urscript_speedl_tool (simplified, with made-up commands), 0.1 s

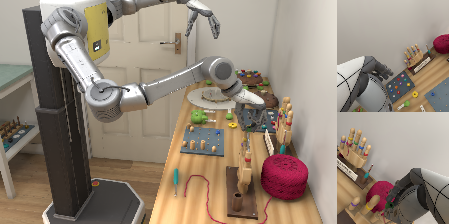R 260 491 920, 4 100 2, 100 -4 2, 12, tips 16 37 134, 26 65 135, 7 64 135, -11 47 60. L 141 292 1376, 0 100 0, -98 0 22, 104, tips 9 10 133, 25 -112 135, 6 -113 135, -11 -113 131. Base. Camera 731, 0 43 90, 100 0 0

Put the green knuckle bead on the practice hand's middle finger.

right: speedl(in_tool([-0.008, -0.005, 0.008, 0.00, 0.00, 0.00]), a=5)
right: rq_move(255)
right: set_thumb([0.000, 0.000, 0.000])
right: set_index([0.000, 0.000, 0.000])
right: set_middle([0.000, 0.000, 0.000])
right: set_ring([0.000, 0.000, 0.000])
left: speedl(in_tool([0.000, 0.000, 0.000, 0.00, 0.00, 0.00]), a=5)
left: rq_move(0)
left: set_thumb([0.000, 0.000, 0.000])
left: set_index([0.000, 0.000, 0.000])
left: set_middle([0.000, 0.000, 0.000])
left: set_ring([0.000, 0.000, 0.000])
set_base([0.000, 0.000, 0.00])
